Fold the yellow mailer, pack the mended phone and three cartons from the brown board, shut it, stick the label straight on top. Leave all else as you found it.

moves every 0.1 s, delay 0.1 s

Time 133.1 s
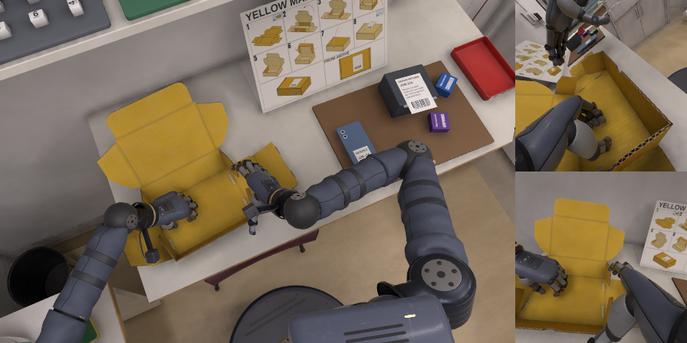C570 R489743321455588486474502596096t515463606i521630607m504630608r488631605l469625583e586722340 L448768313499600500416499447027t516473623i521432624m504430625r488428622l473426610e404710229

R488504520498500499500
R477507538496500499500
R473508545495501499500e493495503
R475509541496501499500e491495503
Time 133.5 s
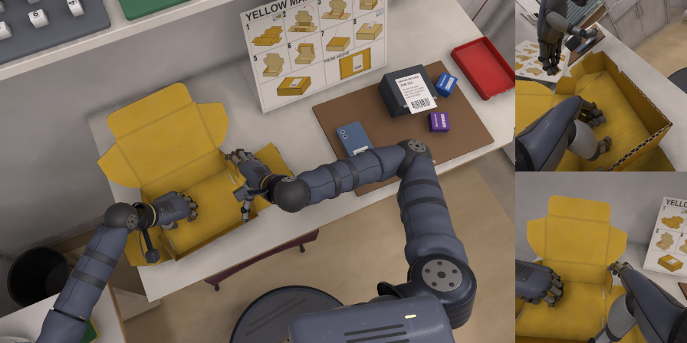C570 R483745330456588482474506596096t515463606i521630607m504630608r488631605l469625583e586721340 L448768313499600500416499446027t516473623i521432624m504430625r488428622l473426610e404710229

R487512521497500500500
R499516500498500500500
R505515492498500499500
R505511492498500499500
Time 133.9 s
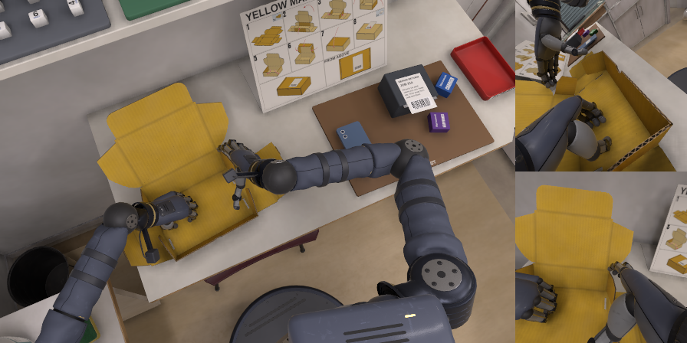C570 R479750336457588478474511596096t515463606i521630607m504630608r488631605l469625583e584721340 L448768313499600500416499447027t516473623i521432624m504430625r488428622l473426610e404710229

R505509490498500499500
R506507487498500499500
R508505485498500500500
R509506484497500500500
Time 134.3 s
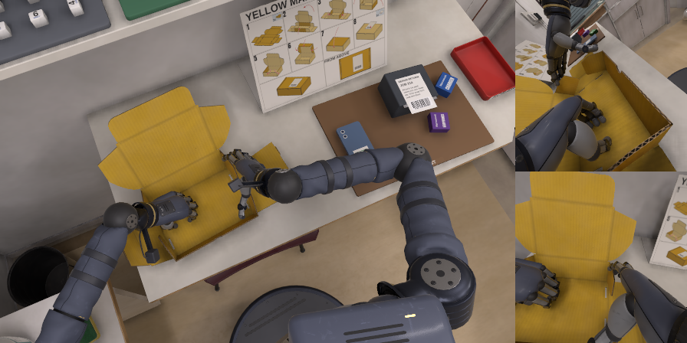C570 R483753330458587476474513596096t515463606i522630607m504631608r488631605l469625583e586723339 L448768313499600500416499447027t516473623i521432624m504430625r488428622l473426610e404710229

R509507484496500499500
R507507486i498500500e504501499
R504510492502500499500
R501513497506500501500i497500500m501498501
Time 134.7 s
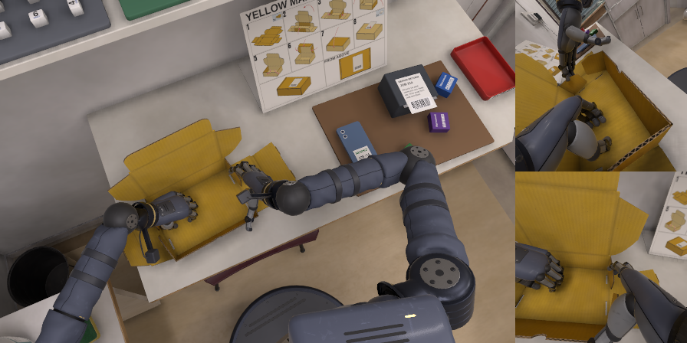C570 R487755323458587474474516595096t515463606i523630607m503632607r488631605l469625583e589725338 L448768313499600500416499447027t516473623i521432624m504430625r488428622l473426610e404710229

R499516499508500502500
R499515500508500502500
R499511500504500501500i496500499m502497502
hold
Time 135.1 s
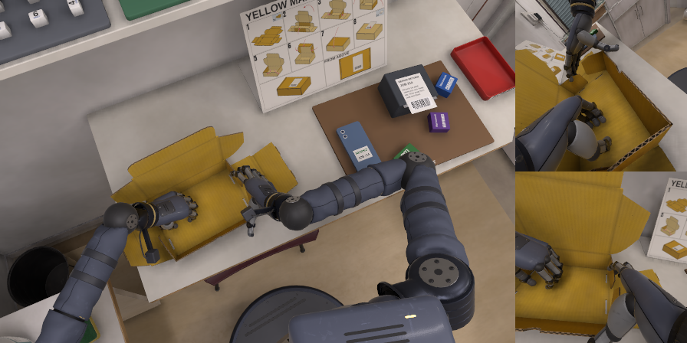C570 R488760323455588485473503596096t515463606i523630607m503632607r488631605l469625583e590729336 L448768313499600500416499446027t516473623i521432624m504430625r488428622l473426610e404710229

R498504502
Ri495500500m502495503
Rt493503504
Rt489513511
Rt490523514i495500499
Rt489520509
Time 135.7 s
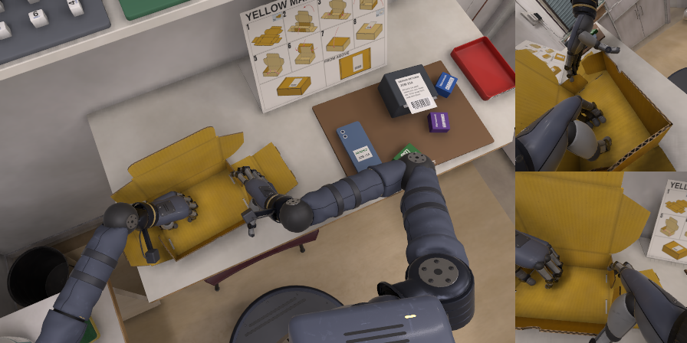C570 R488760323455588486473502596096t509467611i523630607m503632607r488631605l469625583e590729335 L448768313499600500416499446027t516473623i521432624m504430625r488428622l473426610e404710229

Rt488523506
Rt489516502
Rt496509502
Rt503501501
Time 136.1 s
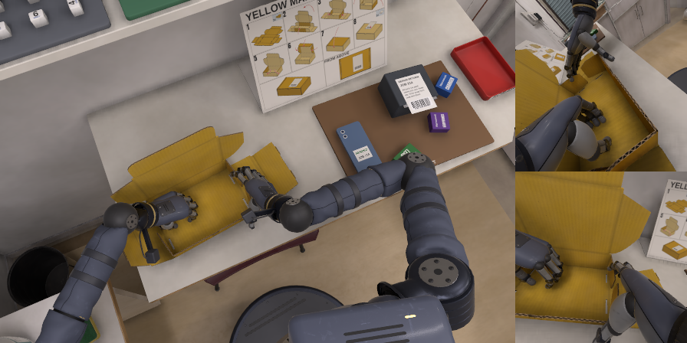C570 R488760323455588486474502596096t495493621i523629607m503632607r488631605l469625583e590729335 L448768313499600500416499446027t516473623i521432624m504430625r488428622l473426610e404710229

Rt507500502i494501499m502496503
Rt507500502i495501499
hold
hold
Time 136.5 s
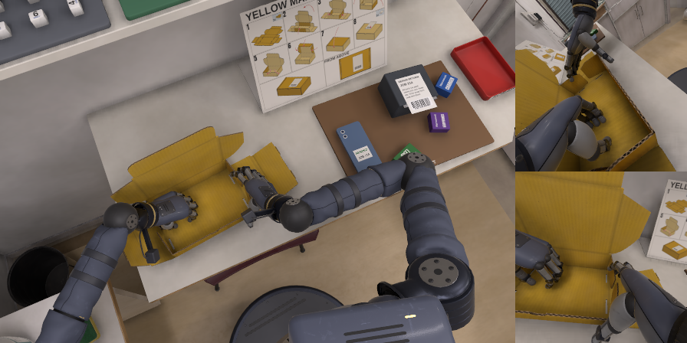C570 R488760323455588486473502596096t500494622i522630607m503632607r488631605l469625583e590729335 L448768313499600500416499446027t516473623i521432624m504430625r488428622l473426610e404710229

hold
Ri498500499m501498501
Ri499500500m500500501
Rt500498499i500501500m500500501
R498503502499501500500t499497499i499500500m500499500
R499500501t499496498
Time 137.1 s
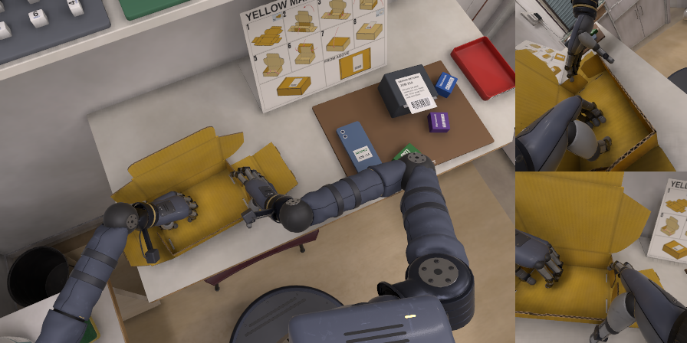C570 R488761322455588485474502596096t502493623i523630607m502634607r488631605l469625583e590729335 L448768313499600500416499446027t516473623i521432624m504430625r488428622l473426610e404710229

R500498499t502490496m501498501
R500496499t506479490i498500500m502497501
R500494499t509475485m502497502
R500488499t510482488i497501500m502497502
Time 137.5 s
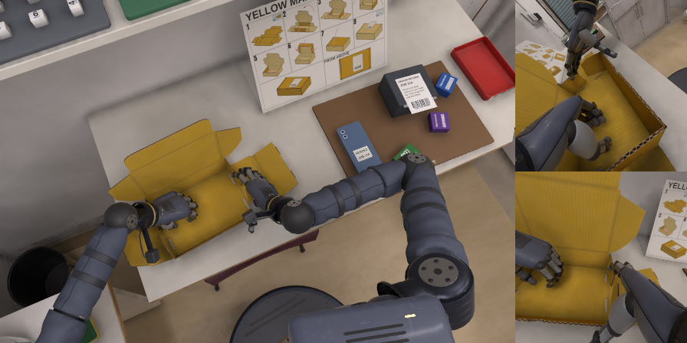C570 R488759321455588486474503597096t505478616i523629607m503632607r488631605l469625583e590729335 L448768313499600500416499447027t516473623i521432624m504430625r488428622l473426610e404710229

R499482500t507491492m502497502
R498479501t504497497e494488507
R498478501t502499499m500499500
R499478501i501500500m499501499
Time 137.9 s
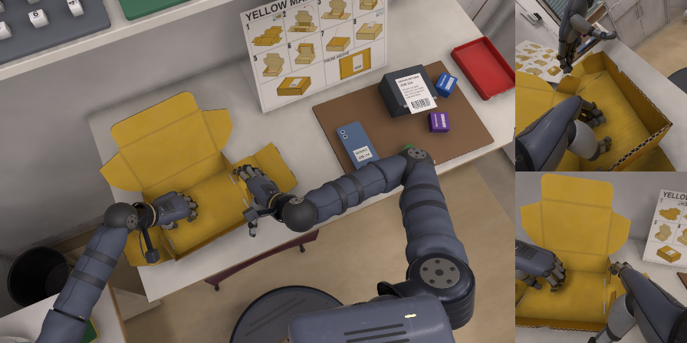C570 R489751321455588485474503597096t514464606i520630607m505629609r488631605l469625583e589726337 L448768313499600500416499446027t516473623i521432624m504430625r488428622l473426610e404710229

R499480501
R498488502
hold
R498501502
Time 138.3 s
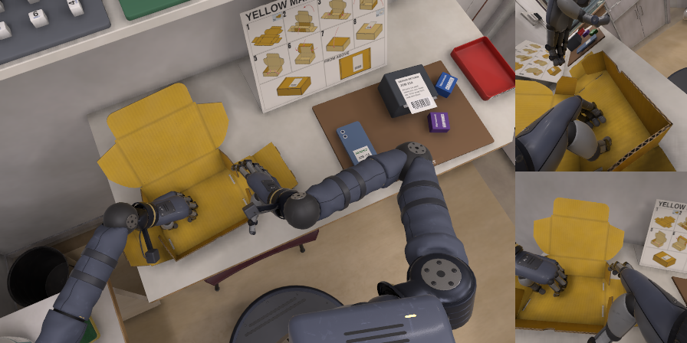C570 R489743320455588485474503597096t515464606i521630607m504630608r488631605l469625583e586723339 L448768313499600500416499446027t516473623i521432624m504430625r488428622l473426610e404710229

hold
R496502505
R488504520498500499500
R478507536496500499500
R474508543496500499500e493494504
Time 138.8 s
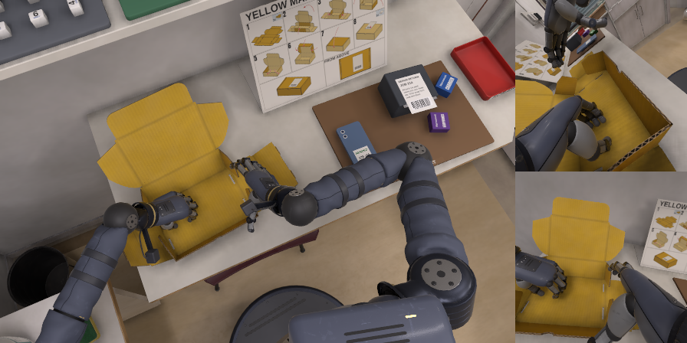C570 R487744324455588484474504597096t515464606i521630607m504630608r488631605l469625583e586722339 L448768313499600500416499446027t516473623i521432624m504430625r488428622l473426610e404710229

R476509540497500499500e491494504
R488513521497500499500
R500516500
R505515492498500500500
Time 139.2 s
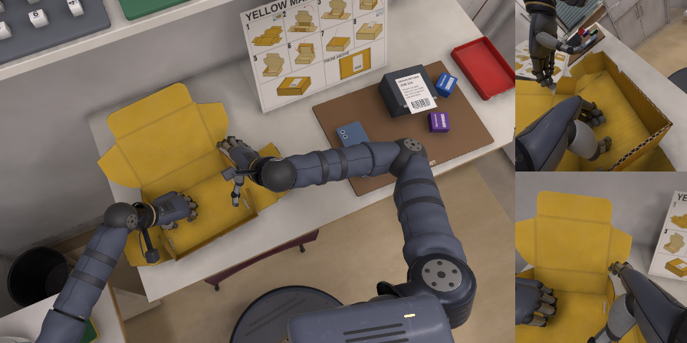C570 R478748338457588479474510596096t515464606i521630607m504630608r488631605l469625583e583721340 L448768313499600500415499447027t516473623i521432624m504430625r488428622l473426610e404710229

R504511491497500499500
R505509490497501499500
R506507487497500499500
R508506485
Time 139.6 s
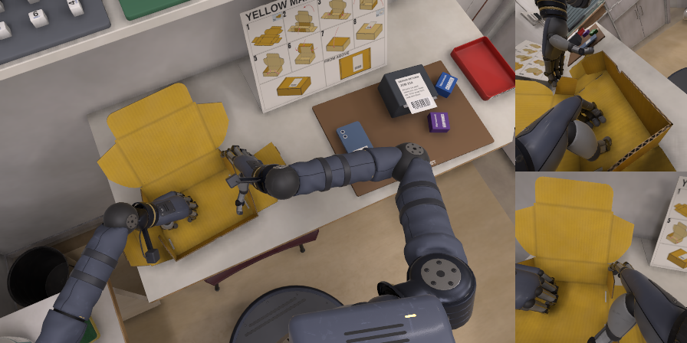C570 R481752333457587477475513596096t515464606i521631606m504631608r488631605l469625583e585724339 L448768313499600500416499447027t516473623i521432624m504430625r488428622l473426610e404710229

R509506484498500499500i499499501m500499501
R508506485496500499500
R507507487e506501498
R504510492501500500500i498499500m501498502
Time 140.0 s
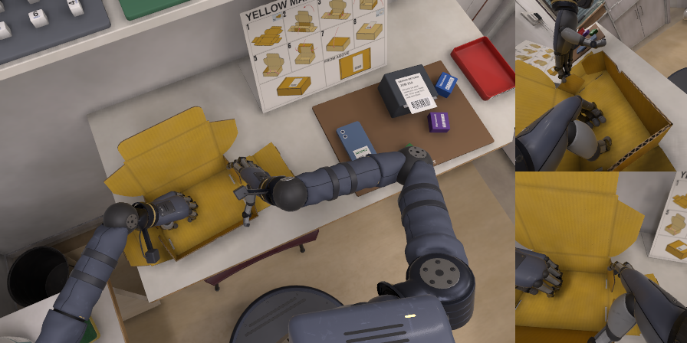C570 R486754325458587474474516595096t515464606i522630607m503632607r488631605l469625583e588726337 L448768313499600500416499447027t516473623i521432624m504430625r488428622l473426610e404710229

R501514497506500501500i497499500
R500515499509500502500m502497502
R499516500508500502500
R499511501504500501500i496501499m502497502
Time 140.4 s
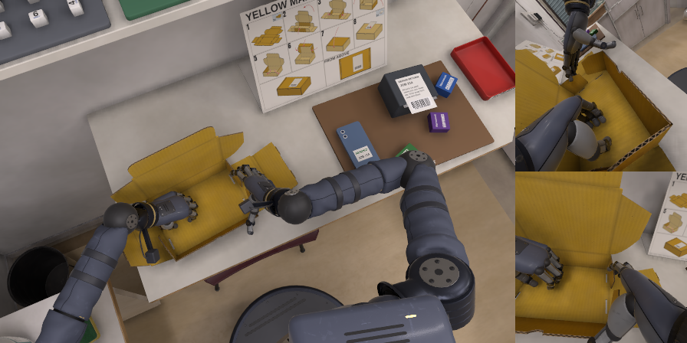C570 R487758323456588481474508596096t515464606i523629608m503632608r488631605l469625583e590728336 L448768313499600500416499446027t516473623i521432624m504430625r488428622l473426610e404710229

R498506501
Ri495501499m502496502
Ri495501499
Rt494502503
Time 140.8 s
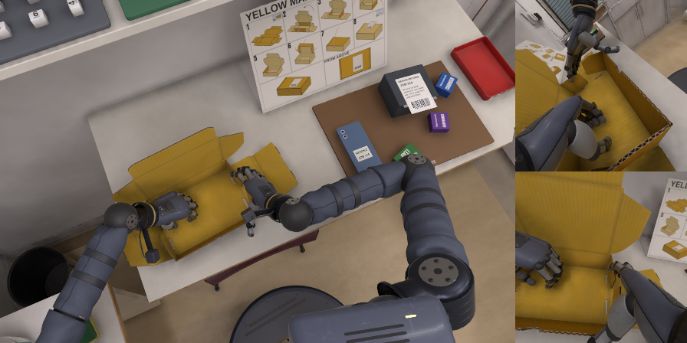C570 R487760323455588485474503596096t515464606i523629607m503632607r488631605l469625583e590730335 L448768313499600500416499446027t516473623i521432624m504430625r488428622l473426610e404710229

Rt490512510
Rt491521514
Rt490518510
R499504502t490521507
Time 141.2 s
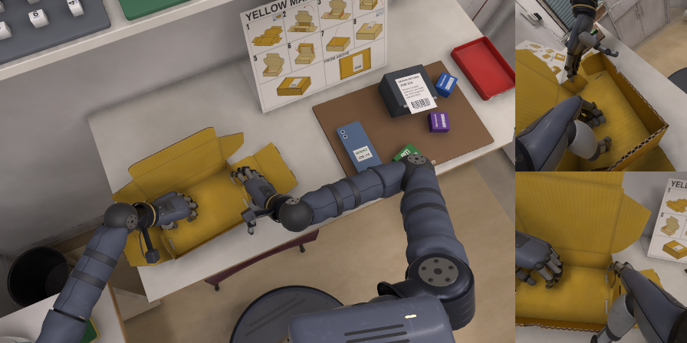C570 R487760323455588485474503596096t506477617i523629607m503632607r488631605l469625583e590730335 L448768313499600500416499446027t516473623i521432624m504430625r488428622l473426610e404710229

Rt489519503
Rt490515501
Rt495504499m503495503
Rt501496499
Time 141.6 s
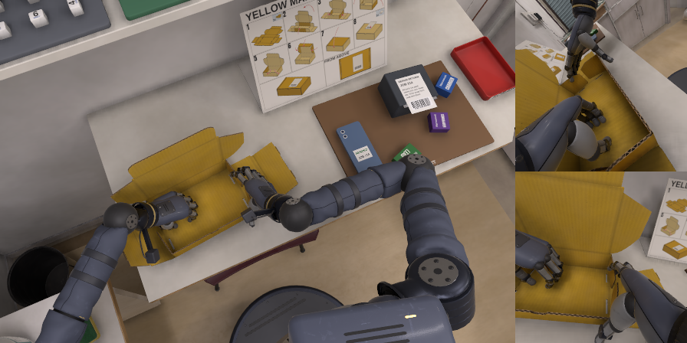C570 R487761323455588485473503596096t493496621i523630607m503632607r488631605l469625583e590730335 L448768313499600500416499446027t516473623i521432624m504430625r488428622l473426610e404710229

Rt504495500i495500499
Rt501500501
Rt498503501
Rt495506501
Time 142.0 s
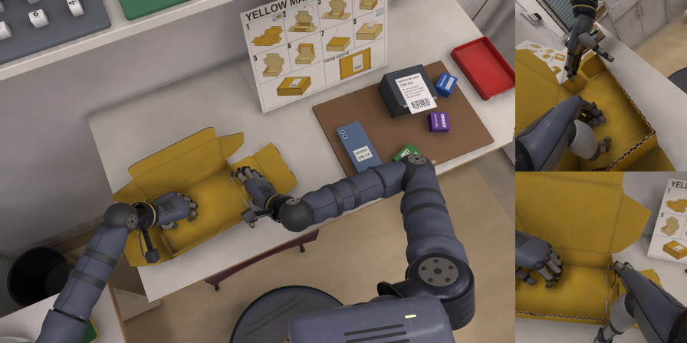C570 R487761323455588485473503596096t495493620i523629607m503632607r488631605l469625583e590730335 L448768313499600500416499446027t516473623i521432624m504430625r488428622l473426610e404710229

Rt497503500i497501499m502496502
Rt501499500i499500500m501499501
Rt503495499i499500500m500500501
Rt503495498i499500500m500500501
R498502502i499500500m500499500
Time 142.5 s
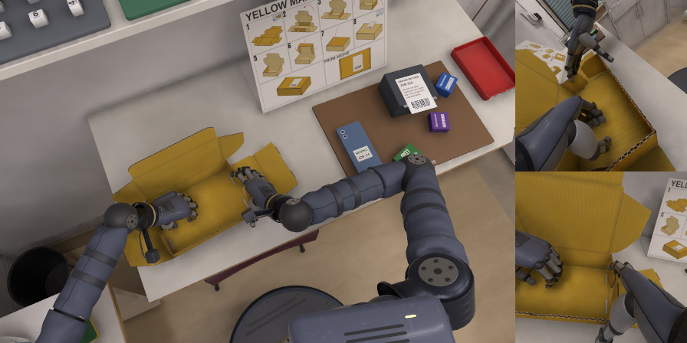C570 R488761322455588485473503596096t493493620i524629607m503633607r488631605l469625583e590730335 L448768313499600500416499446027t516473623i521432624m504430625r488428622l473426610e404710229

R499500501
R500498500t500499500
R500496499
R500494498500501500500i499500500m501498501
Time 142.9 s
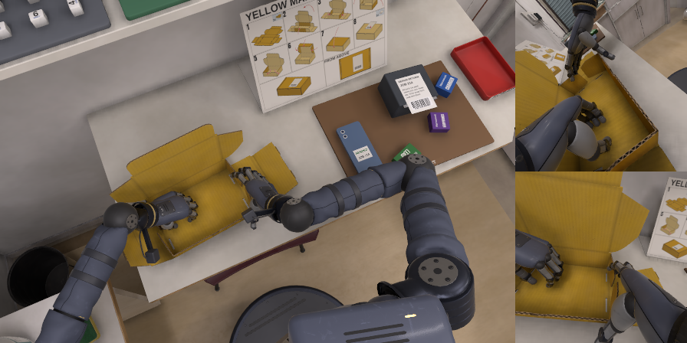C570 R488760322455588484474504596096t494490619i523629607m502633606r488631605l469625583e591730335 L448768313499600500416499447027t516473623i521432624m504430625r488428622l473426610e404710229

R499488499
R499482500t500501500e495491507
R499479501m500500501
R499478501t507488495
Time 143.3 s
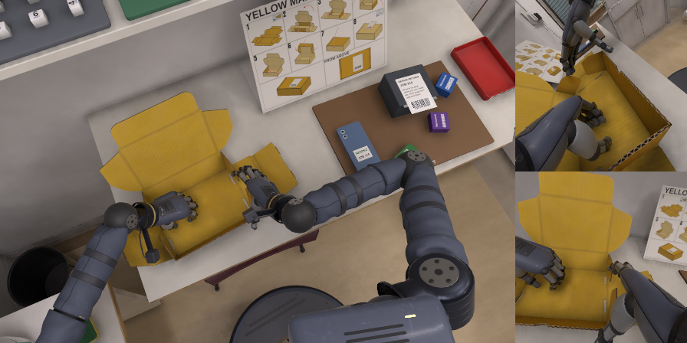C570 R489753321455588485475503597096t494490619i523629607m503631607r488631605l469625583e589728336 L448768313499600500416499446027t516473623i521432624m504430625r488428622l473426610e404710229

R498478501t513481492i499500500m500500501
R498480501t515480491m501499500
R498489501t512486492
R498498502t508492495
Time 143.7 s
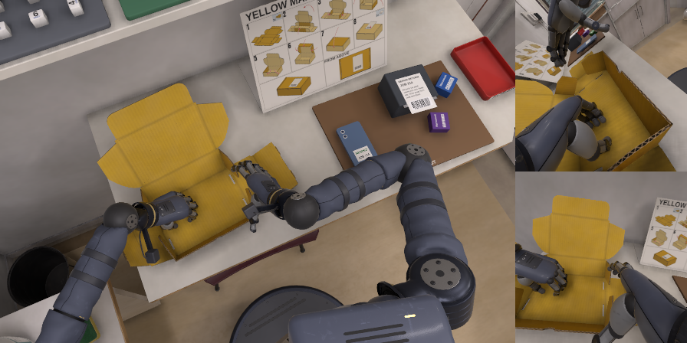C570 R489744320455588485475503597096t508471611i522629607m504631608r488631605l469625583e586724339 L448768313499600500416499447027t516473623i521432624m504430625r488428622l473426610e404710229

Rt505495497
hold
R497502505t501498499
R488504520498500499500
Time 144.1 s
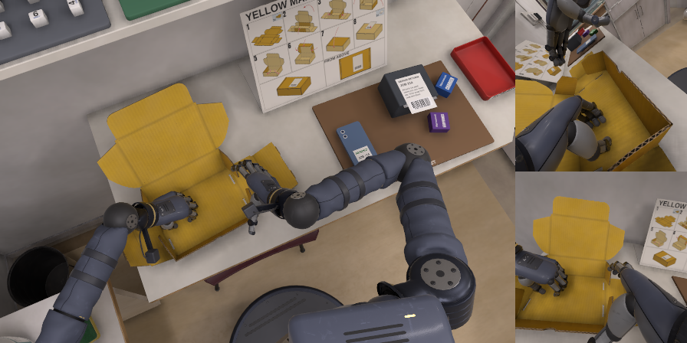C570 R489744321455588485474504597096t515464607i522629607m504631608r488631605l469625583e586724339 L448768313499600500416499447027t516473623i521432624m504430625r488428622l473426610e404710229

R478506536497500499500e497492504
R474507543496500499500
R477509541497500499500
R488513521497500499500
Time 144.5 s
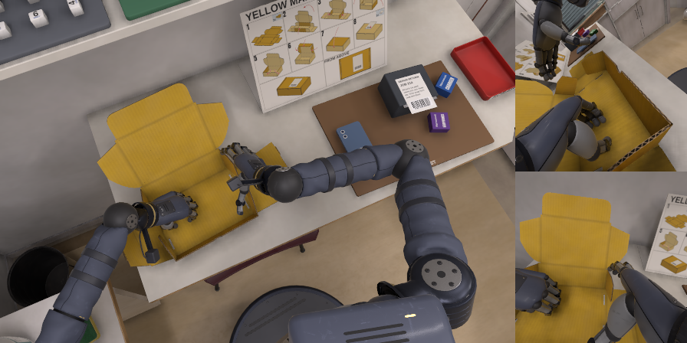C570 R480746335456588481474508596096t515464607i522629607m504631608r488631605l469625583e584721340 L448768313499600500416499446027t516473623i521432624m504430625r488428622l473426610e404710229

R499515500
R504514492498500500500
R504512491498500500500
R505509490498500499500
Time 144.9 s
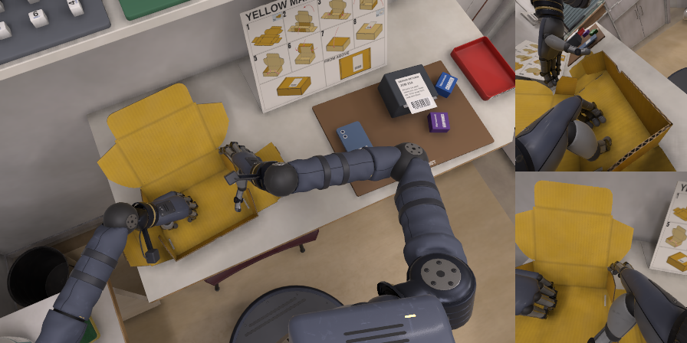C570 R480751335457587478474512596096t515464607i522629607m504631608r488631605l469625583e584724339 L448768313499600500416499446027t516473623i521432624m504430625r488428622l473426610e404710229

R507506487498500499500
R508505486
R509505485498500499500i499501500m500499501
R508506484497500499500i498501500e506501499
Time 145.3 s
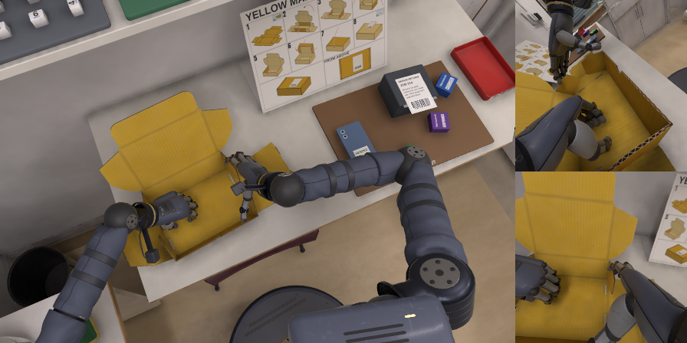C570 R484753329457587476474513596096t515464607i522629607m504632607r488631605l469625583e587726338 L448768313499600500416499446027t516473623i521432624m504430625r488428622l473426610e404710229

R507507486497500499500m500498501
R504510492501500500500
R501514497506500501500m501497501
R500516499508500502500i497500500m502497502
